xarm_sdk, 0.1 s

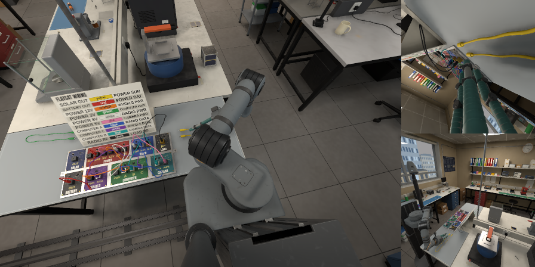R 433 123 919, -4 90 -44, 1 -44 -90, 27. Base. Camera 3 157 1706, 46 -8 -89, -17 -98 0
arm.set_servo_cartesian([433.3, 123.4, 919.0, -116.1, 0.7, 2.4])
arm.set_gripper_position(179)
base.move(0.0, 0.0, 0.0)

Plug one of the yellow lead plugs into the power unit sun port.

arm.set_servo_cartesian([433.2, 125.2, 911.8, -117.0, 0.5, 2.1])
base.move(0.0, -0.1, 0.0)
